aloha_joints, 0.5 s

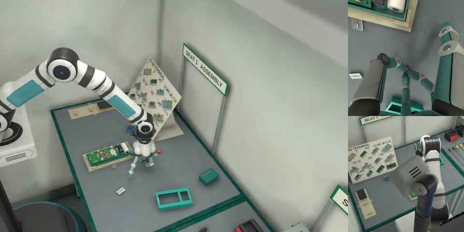R joints 21 46 93 1 41 20, 598 -198 42, -1 1 -100, 75 -66 -1, 10, tips 0 -13 132, 99 -32 139, 7 11 132, -8 11 133, -100 -33 139. Torso joints 697. Base. Camera 182 -1125 1182, 40 66 -64, 88 -46 7
[0.358, 0.807, 1.627, 0.017, 0.717, 0.348, 0.06, 0.000, -0.013, 0.132, 0.099, -0.032, 0.139, 0.007, 0.011, 0.132, -0.008, 0.011, 0.133, -0.100, -0.033, 0.139, 0.697, 0.000, 0.000, 0.000]

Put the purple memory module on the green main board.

[0.296, 0.632, 1.904, 0.014, 0.689, 0.068, 0.00, 0.000, -0.012, 0.131, 0.099, -0.032, 0.139, 0.007, 0.009, 0.132, -0.007, 0.009, 0.131, -0.100, -0.032, 0.139, 0.697, 0.000, 0.000, 0.000]
